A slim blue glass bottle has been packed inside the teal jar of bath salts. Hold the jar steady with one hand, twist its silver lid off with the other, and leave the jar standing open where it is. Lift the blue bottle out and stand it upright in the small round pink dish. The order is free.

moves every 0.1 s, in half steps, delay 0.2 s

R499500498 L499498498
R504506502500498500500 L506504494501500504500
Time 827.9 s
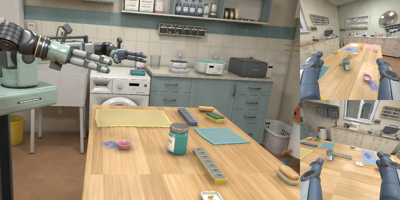C515 R465532461592528526532480408126t500425646i512574647m488574647e387521455 L481544594557510419418508443126t500575645i512426647m488426647e429538626

R513518508503496501500t500501500i500499500m500499500 L516512487501500509500t500499500i500501500m500501500
R527538518504490499500t500504501i500497501m500497501 L533528473504498517500t500496501i500503501m500503501
R542560530509484499500t500513504i500490503m500490503 L553544460508498526500t500489504i500508503m500508503
R550580539511480498500t500507503i500495502m500495502 L565558447511496534500t500495502i500504502m500504502
R553592544512480497500t500519504i500485503m500485503 L571566441514494539500t500486504i500511503m500511503
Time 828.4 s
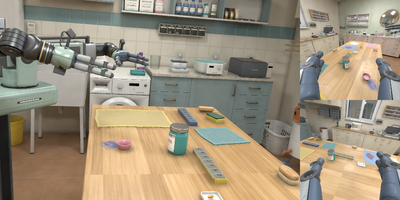C515 R468537463591528530536482409126t500427646i512572647m488572647e389524455 L484547591557515419418503443126t500573646i512427647m488427647e431539624

R552600545512482497500t500501500i500499500m500499500 L569570435517492539500t500498500i500502500m500502500
R547602545512482497500t500518502i500486503m500486503 L568570433518492538500t500481503i500514503m500514503
R543604543512486497500t500495498i500503499m500503499 L567570431521492534500t500502499i500498499m500498499
R539606541512488497500t500512500i500490501m500490501 L566570430523490531500t500484501i500513502m500513502
R534610540512490497500t500493497i500507498m500507498 L564568426525488527500t500507497i500495498m500495498
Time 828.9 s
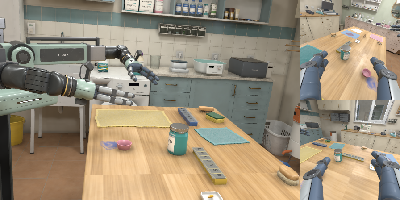C515 R481561475586521547550490414095t500446650i512558651m488558651e405547455 L502566576551543426423485438099t500556650i512440651m488440651e449540608

R530612538511492498500t500510499i500494500m500494500 L563564422528488524500t500488499i500508500m500508500
R524614537511494498500t500487496i500508496m500508496 L563560417531486521500t500510496i500491497m500491497
R521614534511496498500t500490497i500509497m500509497 L562554413532486515500t500510497i500491497m500491497
R514614532511498498500i500507497m500507497 L558548411530488509500t500513497i500493497m500493497
R510610529509500499500i500502498m500502498 L555540410529488504500
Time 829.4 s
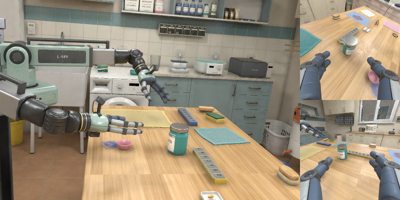C515 R488587484583514554555496417105t500439647i512562648m488562648e414572458 L517582558548567443432487428104t500559647i512438649m488438649e463541586

R506594523507502500500 L546528421526490499500t500502499i500501499m500501499
R502568518 L534516439521492498500
R499540510 L519508463
L508502483
R498504501500500500500
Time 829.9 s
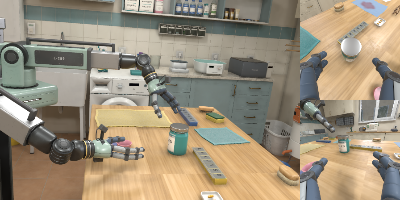C515 R489606489583510554554500416112t500435646i512564646m488564646e416590462 L526589543550577460438499422112t500565646i512436647m488436647e471541566

hold
L499498498
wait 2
R499496498
L499496498
R499496498
hold
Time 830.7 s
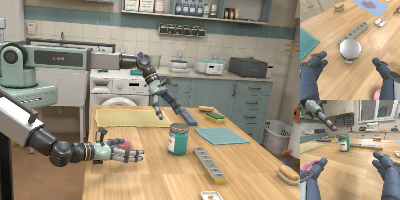C515 R489607489583510554554500416112t500435646i512564646m488564646e416590462 L527589542550577460438500422112t500565646i512436647m488436647e471542565

hold
L499500498t500499500i500501500m500501500
L504508495t500497500i500502500m500502500
L511522491t500491501i500507501m500507501
L521544481t500496501i500503501m500503501
L530560473t500488502i500510502m500510502
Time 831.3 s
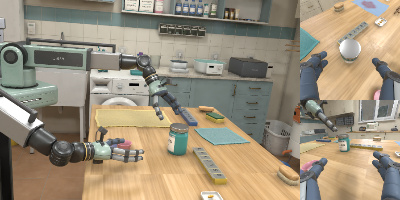C515 R489607489583510554554500416112t500435646i512564646m488564646e416590462 L527590541550577460438500422107t500562646i512438647m488438647e472543564

L533564471t500501500i500501500m500501500
L532558472t500493500i500507500m500507500
R499498498 L524544479t500503498i500500498m500500498
L518532483t500500499i500501499m500501499
L513520487t500499499i500500499m500500499
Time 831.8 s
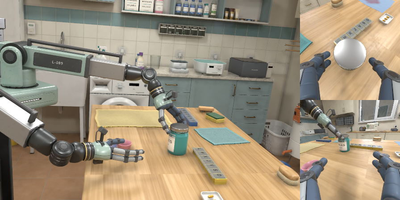C515 R489607489583511554554500416112t500435646i512564646m488564646e416590462 L534603536550577460438499422093t500555647i512445648m488445648e478552561

L509512492t500487500i500509500m500509500
Lt500495500i500504500m500504500
Lt500503500i500498500m500498500
L499498498
Lt500493500i500511500m500511500
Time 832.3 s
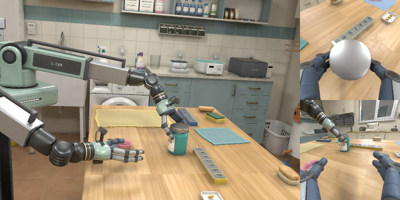C515 R489607489583510554554500416112t500435646i512564646m488564646e416590462 L536607534550577460438500422083t500550646i512449647m488449647e481557558

Li500511500m500511500
Lt500489499
Lt500497499i500504499m500498499
Lt500501500m500503500
Lt500489499i500511499m500513499
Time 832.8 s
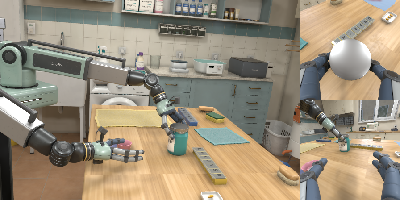C515 R489607489583510554554500416112t500435646i512564646m488564646e416590462 L536607534550577460438500422074t500546646i512456647m488454647e481557558

Lt500477497i500519498m500521498
Lt500473496i500520498m500521498
Lt500470494i500523496m500524496
Lt500470494m500524496
Li500523496
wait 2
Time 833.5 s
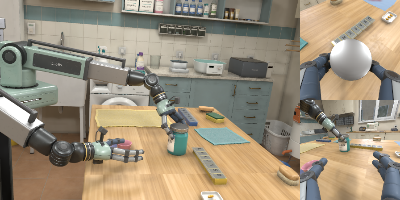C515 R489607489583510554554500416112t500435646i512564646m488564646e416590462 L536607534550577460438500422070t500545645i512459646m488457647e481557558

L499488498
L495480496
L486470483500504500500
L473468467500506500500
L457472447500510500500
L443484430500514500500
L431492418500516500500
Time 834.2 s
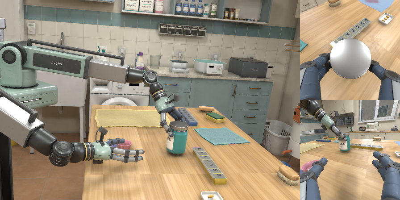C515 R489607489583511554554500416112t500435646i512564646m488564646e416590462 L533603530549577459436500423070t500545645i512459646m488457647e477552555

L426496417500518500500
L422496420500518500500
L422498422500518500500
L426502429500516500500
L434508441500514500500
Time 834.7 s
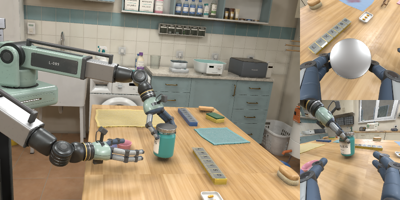C515 R489607489583510554554500416112t500435646i512564646m488564646e416590462 L519601514544577454427500431070t500545645i512459646m488457647e467552545

L453518459500510500500
L472524476500508500500
L486522490
L495514496
hold
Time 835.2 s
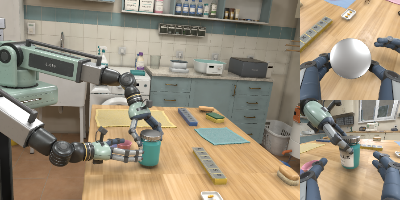C515 R489607489583510554554500416112t500435646i512564646m488564646e416590462 L505605501539577449421500439070t500545645i512459646m488457647e457555538

L500500500
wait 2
Lt500485499i500512499m500512499
Lt500499500i500500501m500500501
Lt500502500i500498500m500498500
Lt500504500i500496500m500496500
Lt500509500i500489499m500490499
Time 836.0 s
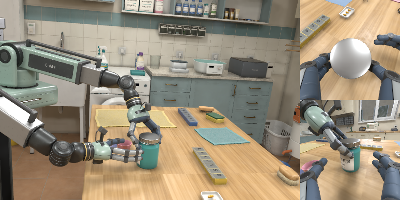C515 R489607489583510554554500416112t500435646i512564646m488564646e416590462 L505607501539577449420500439072t500546645i512458647m488456647e457556538

Lt500509500i500489500
Lt500505500i500492500m500494500
Lt500501500i500497500
Lt500499500
Lt500499500
L497492502
L493478507
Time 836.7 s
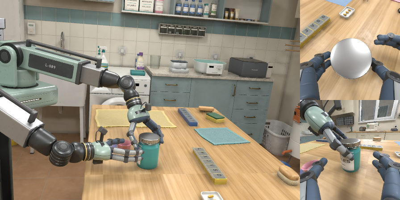C515 R489607489583510554554500416112t500435646i512564646m488564646e416590462 L505607501539577449420500439090t500554645i512447647m488447647e457556538

R507500503 L485454517t500501500i500499500m500498500
R516504509 L478430524502504499500
R532514519 L478428524509514499500t500502500i500498500
R550524532 L486444512521528498500
R564530539t500501499i500499500m500499500 L496468498532544498500i500499500
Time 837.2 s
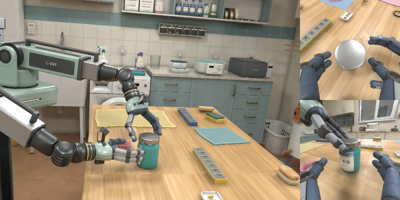C515 R492608491583510554554500416112t500435646i512564646m488564646e419591463 L502596505538578449419502442092t500555645i512446647m488446647e454547541

R568530541t500501499 L505488482543558496500
R563524540t500504501i500496501m500496501 L510498479547568498500
R551518533t500518502i500485502m500485502 L513500477548572499500
R543512529t500505500i500495500m500495500 L514492481549572501500
R538510525 L514486481548572504500
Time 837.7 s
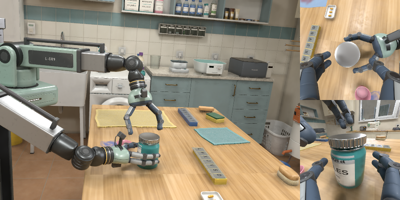C515 R506614499583510554555500416103t500440646i512559647m488559647e433597470 L502593503520591463402516486093t500556645i512445647m488445647e466538532

R534508523t500496499i500501499m500501499 L513476484548572507500
R528508517t500499500 L514470486544568509500
R521504513t500503500i500496500m500496500 L513468487537558509500
R510502508t500505500 L509472489529544507500
Rt500519500i500486501m500486501 L506482494518528505500
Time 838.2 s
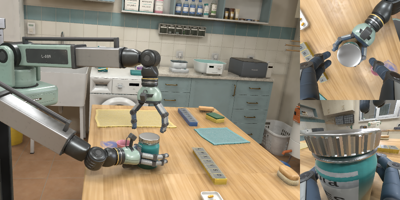C515 R514617504583510554554500416095t500443646i512555647m488555647e440600474 L505589500503600492410506544094t500556645i512445647m488445647e480530514

R500498500t500504500i500496500m500496500
hold
Rt500497500i500497500m500497500
Rt500501500i500495500m500495500
Rt500504500i500494500m500494500
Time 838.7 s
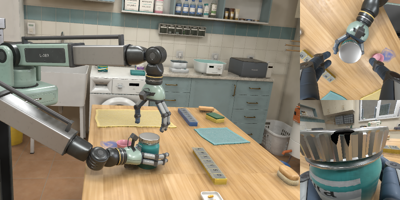C515 R515617505583510554554500416082t500450646i512548647m488548647e441600475 L506587500500600500416500555094t500556645i512445647m488445647e483528510

Rt500507500i500493500m500493500
Rt500501500i500503500m500503500
Rt500501500i500499500m500499500
Ri500503500m500503500
Rt500499500i500499500m500499500
Rt500512499i500490499m500490499
